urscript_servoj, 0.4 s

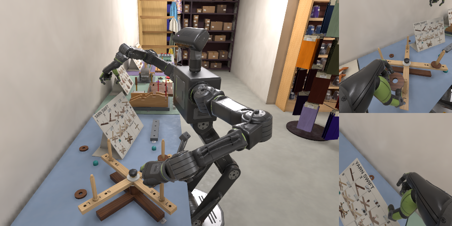R joints 115 65 -90 117 -99 82 -128, 462 -263 375, 1 1 -100, 100 0 1, 39, tips 15 10 115, 15 84 115, 6 43 74, -10 41 66, -21 39 60. L joints 63 102 -72 87 143 -75 -44, 316 477 244, -25 -43 -87, -86 50 -1, 31, tips 16 -15 109, 16 -79 109, 7 -45 63, -10 -43 56, -22 -41 51. Torso joints 462. Base. Camera 438 1068 772, -23 -88 -42, -97 25 1
servoj([2.0136, 1.1364, -1.5697, 2.0387, -1.7303, 1.4339, -2.2266]) # right
rq_move(152) # right
set_thumb([0.015, 0.010, 0.115]) # right
set_index([0.015, 0.084, 0.115]) # right
set_middle([0.006, 0.043, 0.074]) # right
set_ring([-0.010, 0.041, 0.066]) # right
set_little([-0.021, 0.039, 0.060]) # right
servoj([1.0994, 1.7730, -1.2544, 1.5185, 2.4898, -1.3157, -0.7706]) # left
rq_move(172) # left
set_thumb([0.016, -0.015, 0.109]) # left
set_index([0.016, -0.079, 0.109]) # left
set_middle([0.007, -0.045, 0.063]) # left
set_ring([-0.010, -0.043, 0.056]) # left
set_little([-0.022, -0.041, 0.051]) # left
set_torso([0.462])
set_base([0.000, 0.000, 0.0000])

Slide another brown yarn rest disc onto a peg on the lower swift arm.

rq_move(151) # right
set_thumb([0.015, 0.011, 0.114]) # right
set_middle([0.006, 0.043, 0.075]) # right
servoj([1.0898, 1.8414, -1.2904, 1.6710, 2.5060, -1.2188, -0.7533]) # left
rq_move(211) # left
set_thumb([0.016, -0.020, 0.108]) # left
set_index([0.017, -0.074, 0.108]) # left
set_ring([-0.010, -0.043, 0.055]) # left
set_little([-0.021, -0.041, 0.051]) # left
